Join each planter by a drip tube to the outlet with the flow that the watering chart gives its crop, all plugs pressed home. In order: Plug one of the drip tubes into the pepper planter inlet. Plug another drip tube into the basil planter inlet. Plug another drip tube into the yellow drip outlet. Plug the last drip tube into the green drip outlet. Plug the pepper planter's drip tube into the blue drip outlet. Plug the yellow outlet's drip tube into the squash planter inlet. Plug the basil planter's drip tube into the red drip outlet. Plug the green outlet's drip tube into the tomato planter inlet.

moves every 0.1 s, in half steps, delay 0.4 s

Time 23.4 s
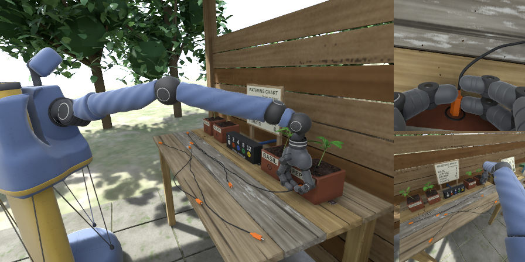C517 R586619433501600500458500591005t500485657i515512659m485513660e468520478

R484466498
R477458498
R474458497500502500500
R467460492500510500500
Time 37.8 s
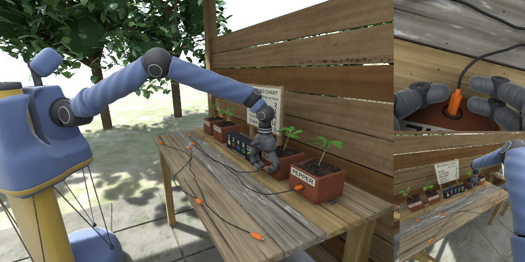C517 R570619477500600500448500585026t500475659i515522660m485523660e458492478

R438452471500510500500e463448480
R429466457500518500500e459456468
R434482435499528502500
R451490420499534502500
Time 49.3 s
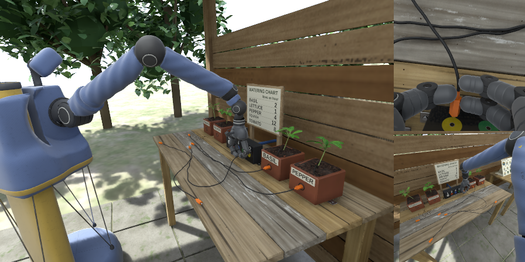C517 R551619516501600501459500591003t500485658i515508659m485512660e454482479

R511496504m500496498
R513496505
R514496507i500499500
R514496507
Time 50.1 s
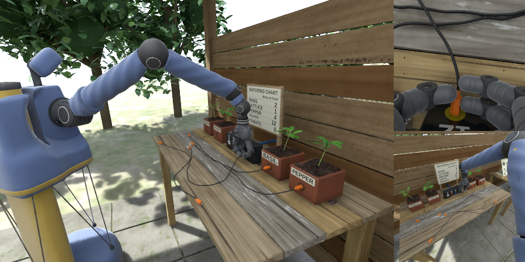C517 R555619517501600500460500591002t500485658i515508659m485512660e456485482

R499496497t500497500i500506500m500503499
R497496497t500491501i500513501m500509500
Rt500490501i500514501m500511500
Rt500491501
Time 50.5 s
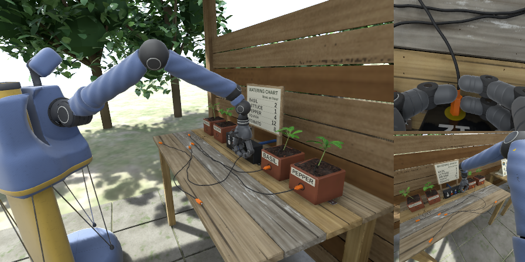C517 R555619517501600500460500592002t500486658i515508659m485512660e456485482

R494492500t500496500
R490480498
R485468494
R472452490
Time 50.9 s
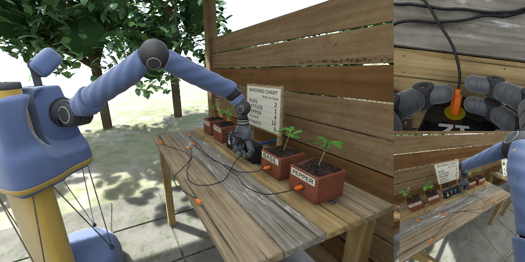C517 R555619517501600501459500591021t500477659i515520660m485521660e456484481

R457444484500502500500
R439452475500510500500e465464468
R427466462499520502500
R427482450499528502500
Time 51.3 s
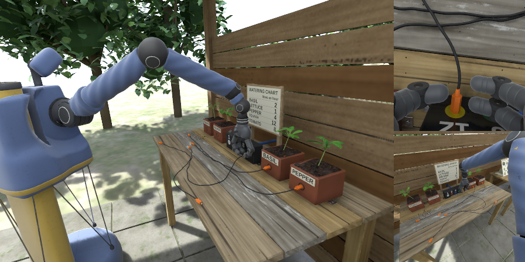C517 R553615516501600501459500591026t500475658i515523660m485523660e453480479

R434490437499536502500
R442496432499540502500
R446496427499540502500
R447496425499538502500
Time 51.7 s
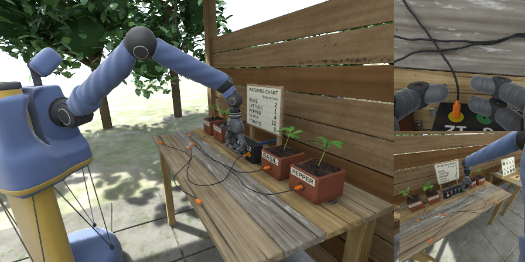C517 R543607512502600500466500594026t500475658i515523660m485523660e445473472

R448494421499540502500
R449496424499540502500
R451498424499538502500e462500458
R451496424499538502500e461498460
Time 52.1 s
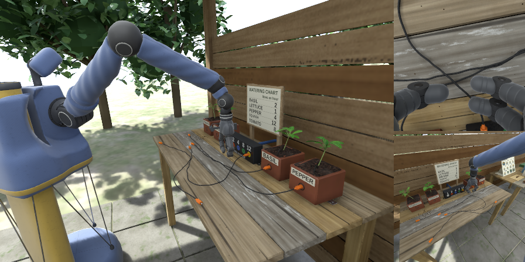C517 R529607496501600500496500600026t500475658i515523660m485523660e432470455

R449496424499540502500e460500459
R449496424500540500500
R449498424500538500500
R451496424499538502500
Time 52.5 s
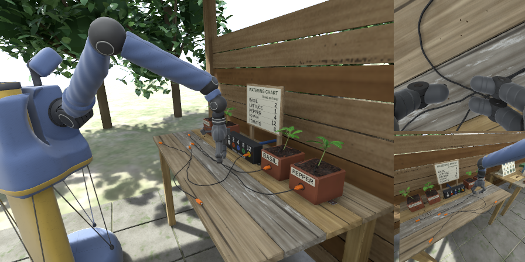C517 R520607482501600500521500598026t500475658i515523660m485523660e424469446

R450498426499540502500
R450504426499540502500
R450510426499538502500
R452518427499540502500
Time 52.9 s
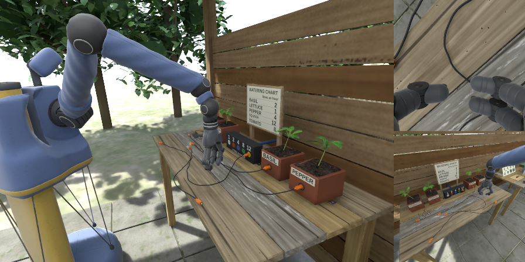C517 R509607464501600500550499586026t500475658i515523660m485523660e410468434

R455524432498538499500
R463524444498532499500
R472520460499526502500
R486510480499514502500
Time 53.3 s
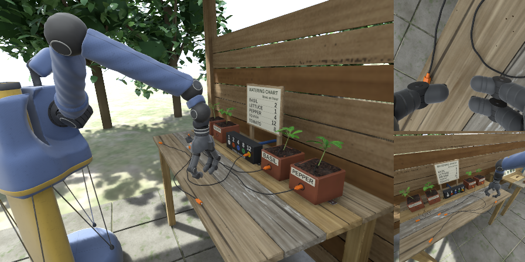C517 R500608450500600500570499571026t500475658i515523660m485523660e402469428

hold
hold
hold
hold
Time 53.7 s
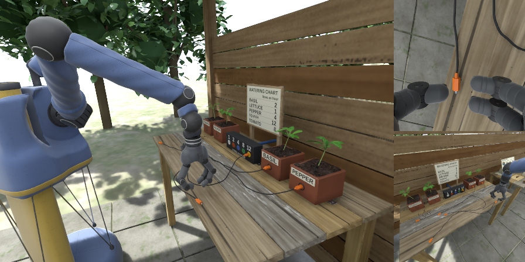C517 R492613438500600501585499552026t500475659i515523660m485523660e395473421

hold
R500498504
hold
hold
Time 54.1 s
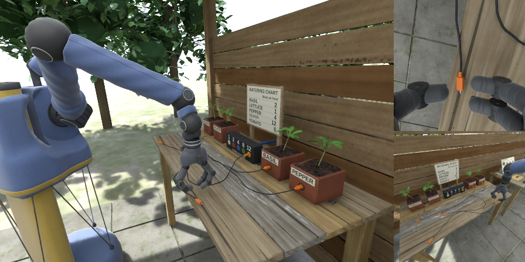C517 R492614437500600500586500550026t500475659i515523660m485523660e394473420

hold
R497514508500496500500
R497534514500492500500
R498548516500490500500
R500546513500490500500
R499542508
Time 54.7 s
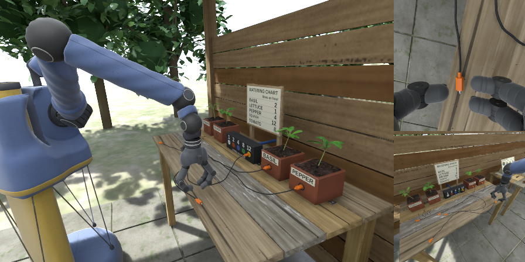C517 R492614437500600500586500551026t500475659i515523660m485523660e395473421

R499532504
R499522502
R497514501
R497506501
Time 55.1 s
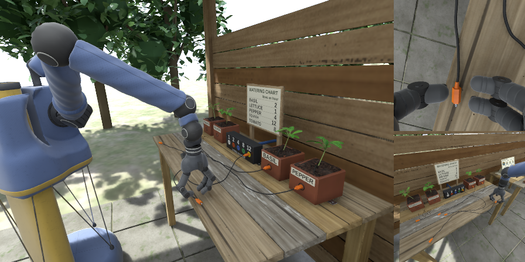C517 R492623439500600500583500556026t500475659i515523660m485523660e399477420

R499500502
hold
hold
Rt500506500i500495500m500495500
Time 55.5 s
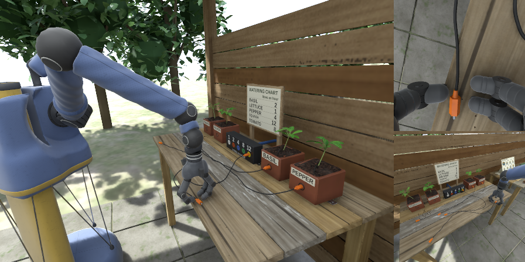C517 R492629440500600500583500556026t500475659i515523660m485523660e401480419

R499496502
Ri500495500
R499498502t500503500i500495500m500495500
Rt500502500i500495500m500495500
Rt500503500i500495500m500495500
Rt500503500i500495500m500495500
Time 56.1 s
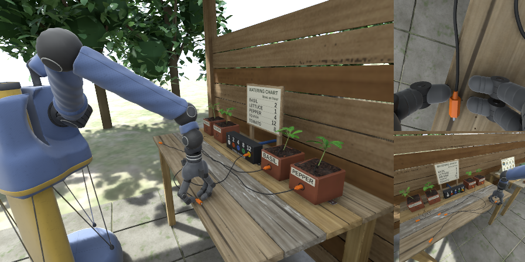C517 R492629440500600500583500556017t500480658i515519660m485519660e401480419

Rt500504500i500495500m500495500
Rt500504500i500495500m500495500
Rt500499500i500495500m500501500
Rt500503498i500498499m500497499
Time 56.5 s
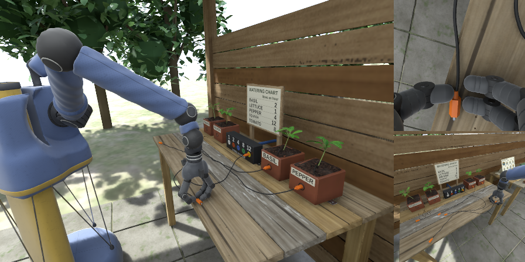C517 R492629440500600500583500556010t500482659i515514660m485515660e401480419

Rt500504498i500498499
Rm500496499
Ri500499499
hold
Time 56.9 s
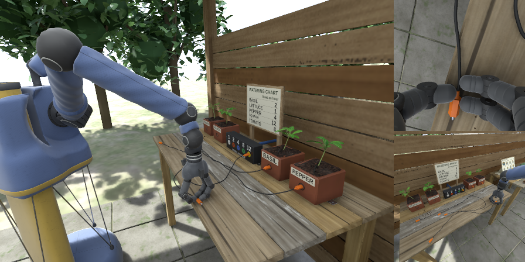C517 R492629440500600500583500556004t500484659i515509660m485512660e401480419

Ri500498499
R497492503
R497486503
R499480502
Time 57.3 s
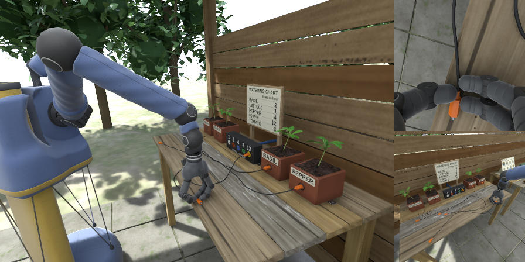C517 R492629440500600500583500556002t500485658i515509660m485512660e401480419

R499476502
R499470502
R497466501
R500474500
hold
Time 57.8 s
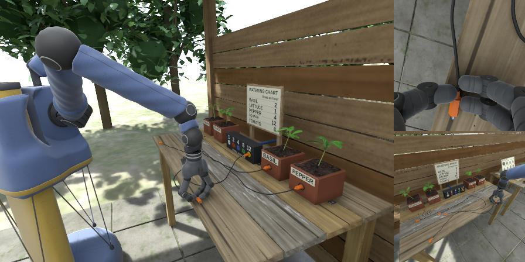C517 R492626440500600500583500556002t500486658i515508660m485512661e400479420

hold
hold
R503476514498490499500
R509454529498480499500
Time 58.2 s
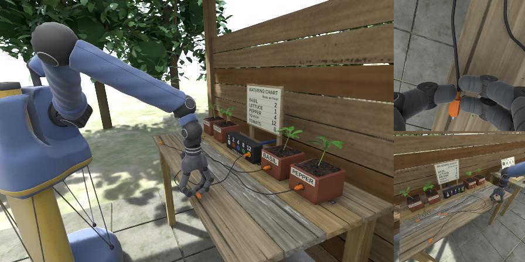C517 R492621440500600500583500556002t500486658i515508660m485512661e398476420

R519436547499472502500
R527436561499466502500
R534448575499462504500
R537462584499462502500
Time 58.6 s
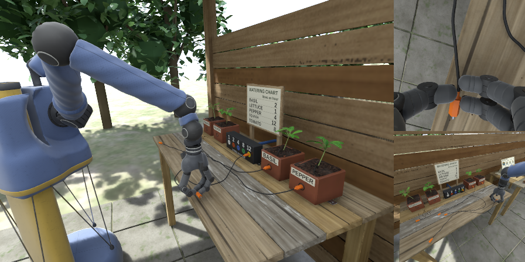C517 R493619441500600500580500560002t500486658i515508660m485512661e398473422

R541478590497462501500
R540488589497462501500
R541496592499462502500
R541496592499462502500
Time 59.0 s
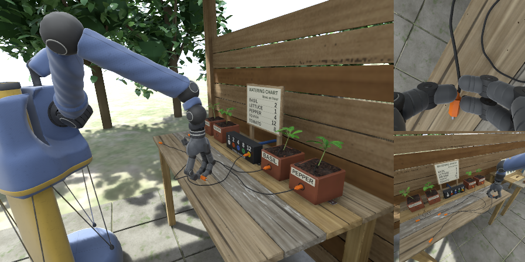C517 R497608452499600499565502576002t500486658i515508660m485511661e402468429

R541498592498462499500
R541498592498462499500
R539496591498462499500
R539498591500462500500
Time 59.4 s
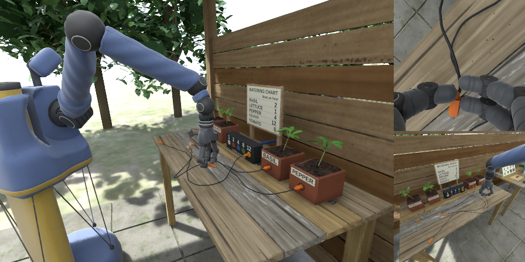C517 R507605471498600497542504591002t500486658i515508660m485512661e414466440

R540496589498462499500e559510565
R540498589498462499500e559510571
R541498590498462499500
R543502586500464500500
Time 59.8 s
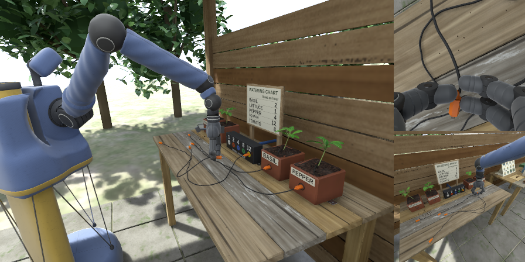C517 R516605492499600494512506599002t500486658i515508660m485512661e429467454

R547514579499462497500
R551526570499464497500
R552538555499468497500
R549544540501476498500
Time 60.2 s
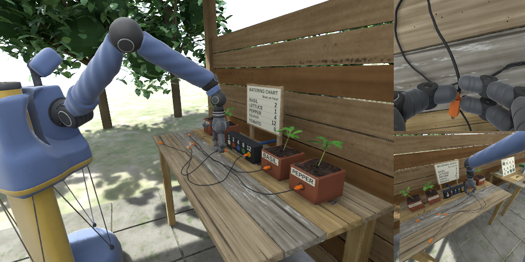C517 R526606511500600492484508598002t500486658i515508660m485512661e440469469

R539540523501486498500
R526526512
R511512504
hold
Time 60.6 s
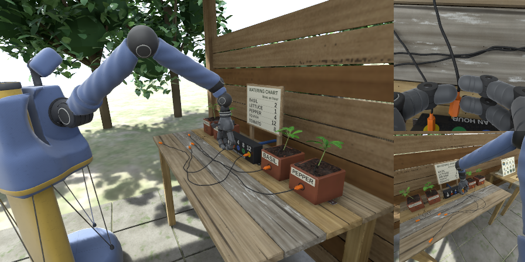C517 R535611524502600491463509592002t500486658i515508660m485512661e448473479

hold
hold
hold
hold
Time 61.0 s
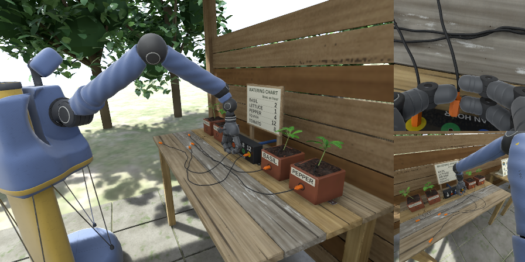C517 R542618527502600491457509590002t500486658i515508660m485512661e454479484

R497496497
R495496496
hold
hold
hold
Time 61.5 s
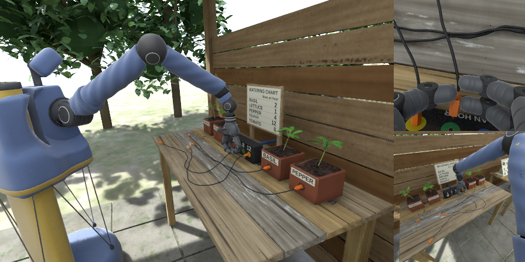C517 R542618527503600491457509590002t500486658i515508660m485512661e454479484

R511498504e513512517
R522500510501502498500e519518524
R524502511
R518500509
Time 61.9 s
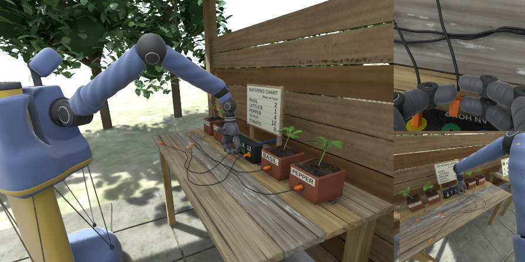C517 R542618527503600491457509590002t500486658i515508660m485512661e454479483

R511496504
R509494503
R508496503501500498500
R508498503
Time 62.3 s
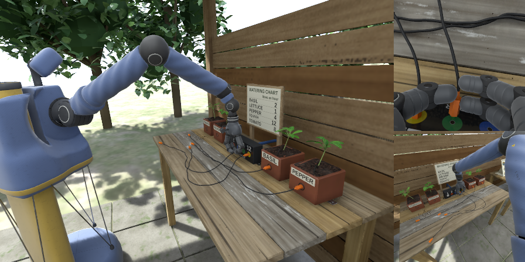C517 R547619529503600491458510590002t500486658i515508660m485512661e456481487

R511496504
R515496506
R516496508
R516496508
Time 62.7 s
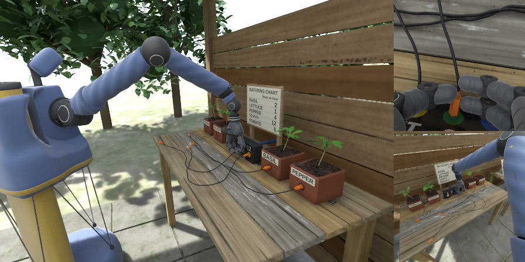C517 R548619530504600491458509590002t500486658i515508660m485512661e457481488

hold
hold
R506494502m500496498
R501496498t500500499i500503499m500499498
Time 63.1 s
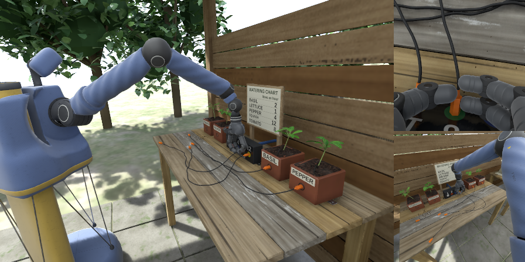C517 R550619530504600491458510590002t500486658i515508660m485512661e458482490

R499496497t500494500i500510500m500506499
Rt500490501i500514501m500511500
R498494499t500489501i500512501m500511500
R494492498t500492501m500507500
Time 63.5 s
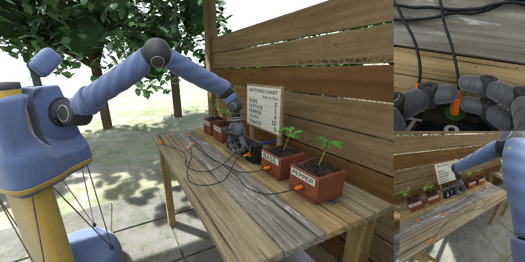C517 R550619530504600491459510590002t500486658i515508660m485512661e458483489

R491480497t500497500
R487466495
R475454493t500501500
R462448488500498500500
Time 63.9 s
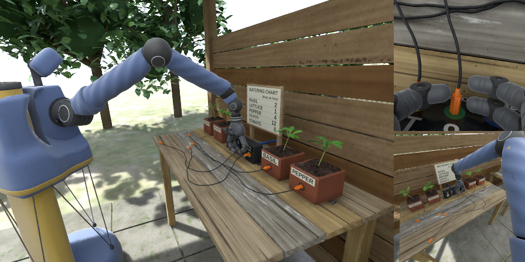C517 R550619530504600491458510590025t500475659i515522660m485523660e457482489

R451454484500492500500
R440468482501482503500
R437480498501472503500
R436488517501466503500e477472492
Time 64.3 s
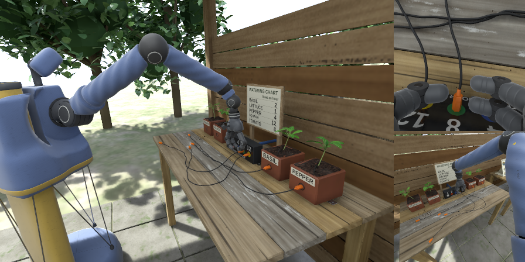C517 R546611528504600491458510590026t500475659i515523660m485523660e453476485

R443492534501466503500
R449494545501464503500
R453496551502464501500
R456496554502464501500
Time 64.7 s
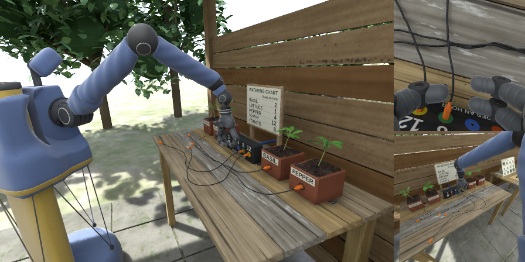C517 R534607528505600493442509581026t500475659i515523660m485523660e445468480

R458496555503464503500
R460496556503464503500
R460496556501464503500
R460496556502464501500e505492527
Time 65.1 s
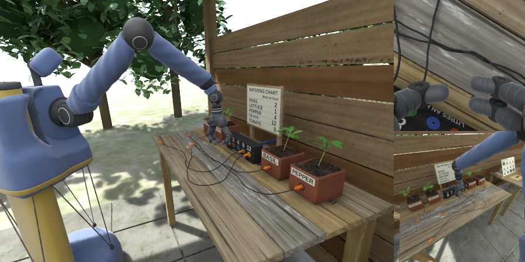C517 R525607537506600495425508566026t500475659i515523660m485523660e443465481

R458496555501464503500e505492527
R458496557503464503500e505496527
R460496556503466503500
R460496556501464503500
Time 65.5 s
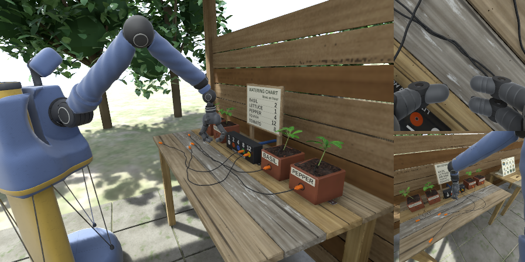C517 R516607550506600497409506542026t500475659i515523660m485523660e442461486

R460496556501464503500
R460496558501464503500
R460496556501464503500
R458498555501464503500
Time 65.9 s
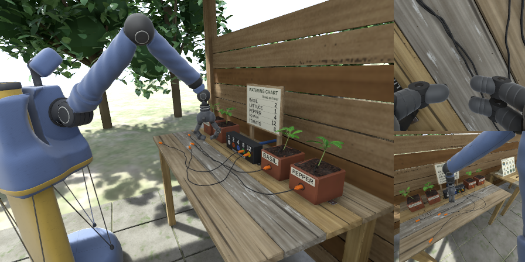C517 R508606563504600499402504517026t500475659i515523660m485523660e442458493

R460500556501464503500
R460502556501464503500e507496543
R461506554501466503500e507498543
R461510554501464503500e519516528
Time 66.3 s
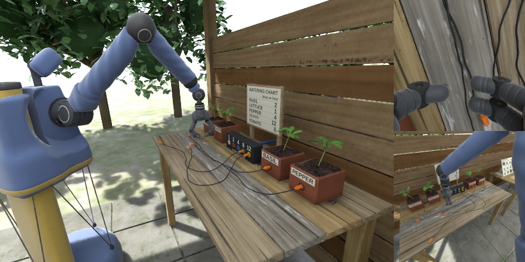C517 R500607574503600499400503491026t500475659i515523660m485523660e443456500

R461514554501464503500e532534518
R464518551501466503500
R469522544502470501500
R473518537502476501500
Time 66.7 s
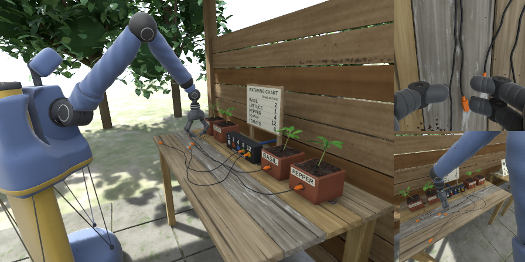C517 R492608586501600500406501465026t500475659i515523660m485523660e444455509

R482508521
R492500505500496500500
hold
hold
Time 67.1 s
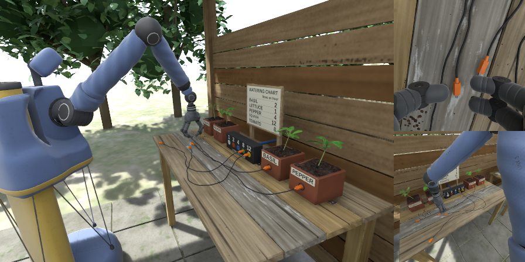C517 R486613596500600500416500445026t500475659i515523660m485523660e447459515

R501516496
R504536495500502500500
R505548493
R505548493
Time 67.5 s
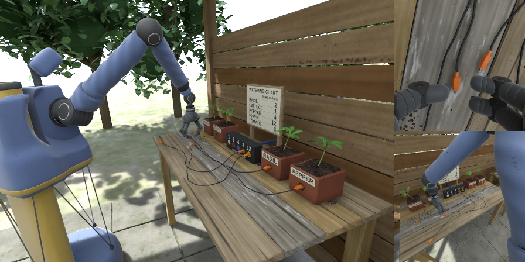C517 R486614597500600500417500444026t500475659i515523660m485523660e447459516

R502540494
R497532497
R496522500
R496516500
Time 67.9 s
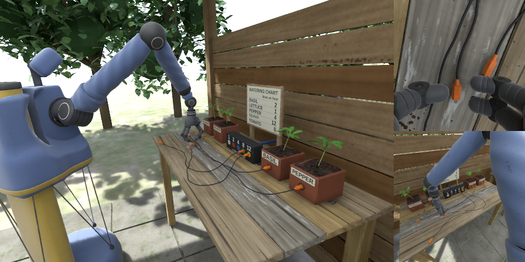C517 R487623596500600500417500444026t500475659i515523660m485523660e452464518

R498512499
R499510497503502499500i500503503
hold
Ri500503504
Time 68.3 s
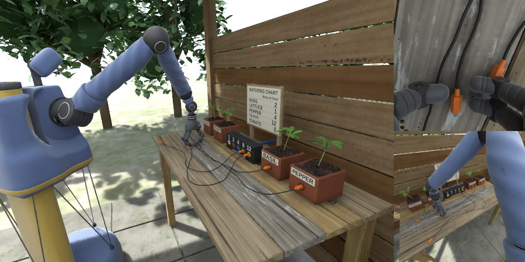C517 R487628596500600499417499444025t500475659i515521658m485523660e454467519

hold
R498502495i500504504
R500496494i500504505
hold
